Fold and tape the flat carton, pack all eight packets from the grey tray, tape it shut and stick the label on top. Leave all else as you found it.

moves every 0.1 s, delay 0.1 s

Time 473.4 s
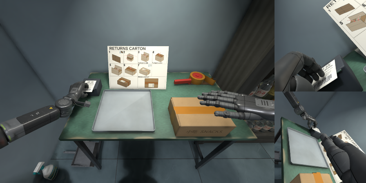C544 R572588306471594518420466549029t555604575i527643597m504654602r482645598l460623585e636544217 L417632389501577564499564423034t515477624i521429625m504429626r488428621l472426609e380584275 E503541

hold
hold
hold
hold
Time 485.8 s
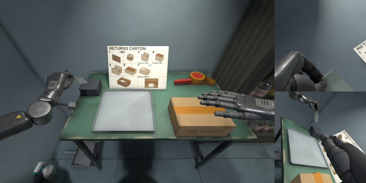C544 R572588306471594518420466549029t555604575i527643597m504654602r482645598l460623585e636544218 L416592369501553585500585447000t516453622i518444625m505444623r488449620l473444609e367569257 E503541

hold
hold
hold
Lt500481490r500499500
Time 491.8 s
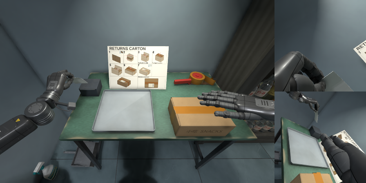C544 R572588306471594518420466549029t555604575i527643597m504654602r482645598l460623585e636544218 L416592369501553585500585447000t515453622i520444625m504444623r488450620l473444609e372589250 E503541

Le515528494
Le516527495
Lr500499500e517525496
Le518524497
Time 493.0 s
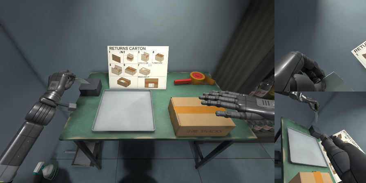C544 R576589307471594518420466549029t555604575i527643597m504654602r482645598l460623585e636544217 L422592368506552585497585448000t515453622i522444625m504443624r488449621l473444609e391615246 E503541

R532513509499499498500 L551499485502514499500
R533513509499500498500 L552499484502515499500
R533514509499500498500 L552499485502515499500
R532514508499500498500 L552499485502515500500t502481491r500499500
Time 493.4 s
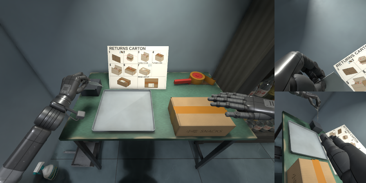C544 R587594310473595517419468549029t555604575i527643597m504654602r482645598l460623585e636545219 L440592362520550584489587451000t515453622i522444625m504443624r488450621l473444609e392616246 E503541

R532514509498499498500 L552499485502515499500
R532513509 L552499484501515499500
R532513509499500498500 L552499484501515499500
R532513509499500498500 L552499485502515500500
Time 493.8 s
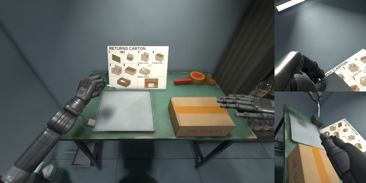C544 R600600313474596515418470548029t555604575i527643597m504654602r482645598l460623585e637549222 L462591355537548580480588457000t515453622i522444625m504443624r488449621l473444609e394617250 E503541

R532513509499500498500 L551499485502515500500t502481490m501508496r500501500
R532513509499500498500 L551499485502515499500
R531513508499500498500 L552499485502515499500
R529513508499499498500 L552500486502515499500
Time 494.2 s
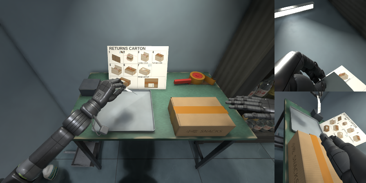C544 R614606316476596514417473549029t555604575i527643597m504654602r482645598l460623585e637553227 L485591349553546571472589464000t516453622i522444625m505443624r488450621l473444609e397618257 E503541

R524511507499499498500 L552500487502516499500t502481491r500499500
R519510505499500498500 L552502489502517499500
R513508503 L552503490502518499500
R508507502 L552505492502519499500
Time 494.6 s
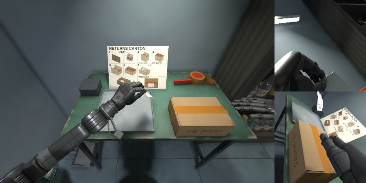C544 R625611319478597512416475548029t555604575i527643597m504654602r482645598l460623585e637558232 L507591343568543559466590474000t516453622i523444625m505443624r488449621l473444609e404617268 E503541

R503506501 L553505493502520500500t503481490r500501500
R500505500 L553506495503520500500
R499505500 L552506495503520499500
R499505500 L553507495502520499500
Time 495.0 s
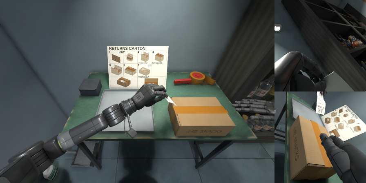C544 R627614320479597512416476549029t555604575i527643597m504654602r482645598l460623585e637560233 L530593339582541540461591487000t516453622i523444625m505443624r488450621l473444609e412610285 E503541

R499505500 L554506495502520499500i497516492r500499500e543476537
R499505499 L554506495502520500500
R499505499 L554506494503520500500
R499504499 L553505494503519500500
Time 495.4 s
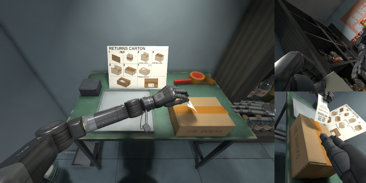C544 R627617319479597512416476549029t555604575i527643597m504654602r482645598l460623585e636561234 L556597335591539514461592503000t515453622i519444625m505443623r488449621l473444609e434598303 E503541

R499503500 L546504495502516499500i501517493r500501500
R499502499 L534503496502512499500
L518502497501507500500
R498498499 L498498499500500500500
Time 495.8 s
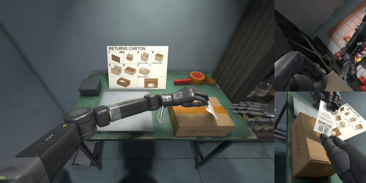C544 R627619320479597512416476549029t555604575i527643597m504654602r482645598l460623585e636561234 L572599333593537497463592513000t516453622i520444625m505443623r488450621l473444609e451592306 E503541

Lt503481491r500499500
hold
hold
hold
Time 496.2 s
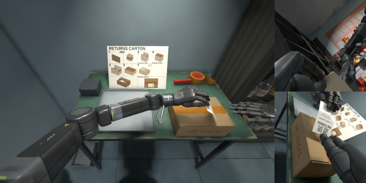C544 R627619320479597512416476549029t555604575i527643597m504654602r482645598l460623585e636561234 L572599333593537496463592513000t516453622i520444625m505443623r488449621l473444609e451592306 E503541

Lr500501499
hold
hold
hold
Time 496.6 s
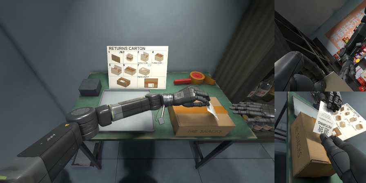C544 R627619320479597512416476549029t555604575i527643597m504654602r482645598l460623585e636561234 L572599333593538496463592513000t516453622i520444625m505443623r488450620l473444609e451592306 E503541

L499499499
hold
hold
hold
